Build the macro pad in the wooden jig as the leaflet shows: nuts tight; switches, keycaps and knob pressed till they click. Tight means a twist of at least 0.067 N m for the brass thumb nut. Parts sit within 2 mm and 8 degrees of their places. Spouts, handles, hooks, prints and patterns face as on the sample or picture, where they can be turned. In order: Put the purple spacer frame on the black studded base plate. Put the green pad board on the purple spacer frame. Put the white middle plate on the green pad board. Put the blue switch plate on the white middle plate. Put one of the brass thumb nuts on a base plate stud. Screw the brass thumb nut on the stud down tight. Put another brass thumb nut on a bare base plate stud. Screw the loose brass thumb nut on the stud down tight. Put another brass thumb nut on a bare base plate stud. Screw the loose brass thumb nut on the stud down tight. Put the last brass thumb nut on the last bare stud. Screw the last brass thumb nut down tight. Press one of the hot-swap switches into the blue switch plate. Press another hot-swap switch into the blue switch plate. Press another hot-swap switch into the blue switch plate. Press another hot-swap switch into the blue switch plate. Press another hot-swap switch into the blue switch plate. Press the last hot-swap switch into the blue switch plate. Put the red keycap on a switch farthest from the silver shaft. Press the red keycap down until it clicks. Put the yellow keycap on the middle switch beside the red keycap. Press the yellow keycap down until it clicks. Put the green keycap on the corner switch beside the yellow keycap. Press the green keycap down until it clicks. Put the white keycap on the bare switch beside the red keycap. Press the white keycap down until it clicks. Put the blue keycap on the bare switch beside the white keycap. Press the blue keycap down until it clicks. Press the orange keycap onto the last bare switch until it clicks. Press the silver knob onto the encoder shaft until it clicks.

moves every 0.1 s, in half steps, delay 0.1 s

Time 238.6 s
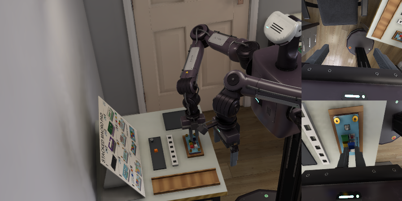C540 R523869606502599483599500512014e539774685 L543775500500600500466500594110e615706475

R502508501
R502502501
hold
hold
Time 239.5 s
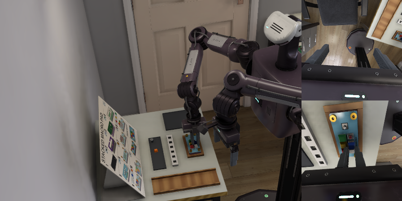C540 R523873606502599483599500512014e538775683 L543775500500600500466500594110e615706475

hold
R503500499
hold
R502502501
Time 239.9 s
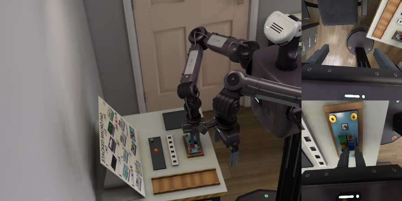C540 R523873605502599483599500512014e538775683 L543775500500600500466500594110e615706475

R502504501
hold
hold
hold
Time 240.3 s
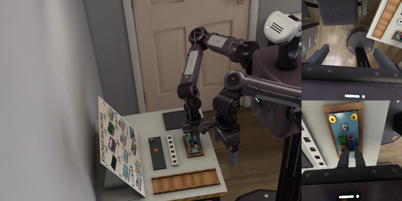C540 R523874606502599483599500512014e538775683 L543775500500600500466500594110e615706475

R503496499
R503492499
hold
hold
hold
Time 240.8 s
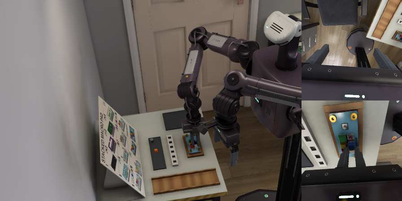C540 R523873605502599483599500512014e538775683 L543775500500600500466500594110e615706475

R503500499
hold
R502500501
R502502501
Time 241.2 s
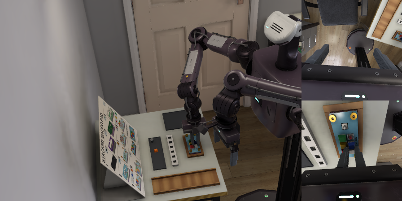C540 R523873605502599483599500512014e538775683 L543775500500600500466500594110e615706475

R502504501
R502504501
hold
hold
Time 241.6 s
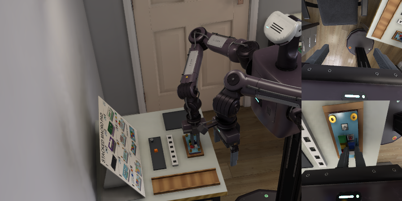C540 R523874605502599483599500512014e538775683 L543775500500600500466500594110e615706475

hold
R503500499500500500504
hold
R503498499
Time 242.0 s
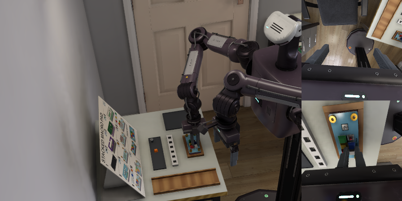C540 R523874605502599483599500512014e538776683 L543775500500600500466500594110e615706475

R503492499
R504486499
R514490502
R522496503
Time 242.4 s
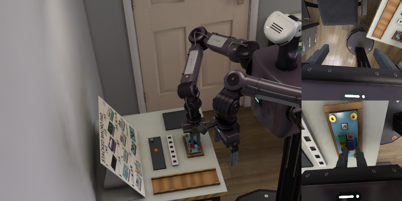C540 R523873605502599483599500512018e538775684 L543775500500600500466500594110e615706475

R516502501
R506508500
R502510501
R502508501
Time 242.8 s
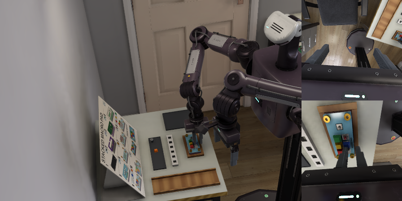C540 R526873606502599483599500512018e539775684 L543775500500600500466500594110e615706475

R502508501
R502512501
R502514501
R502518501
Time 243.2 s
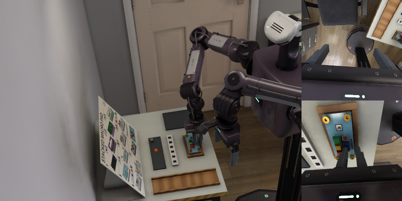C540 R526874606501599483599501512018e539776684 L543775500500600500466500594110e615705475

R502522501
R502524501
hold
hold
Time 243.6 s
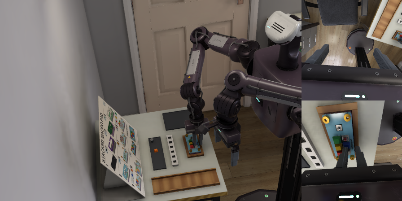C540 R526875606501599483599501512018e539776684 L544775500500600500467500594110e614705475

R502524501
hold
R502522501
R502512501
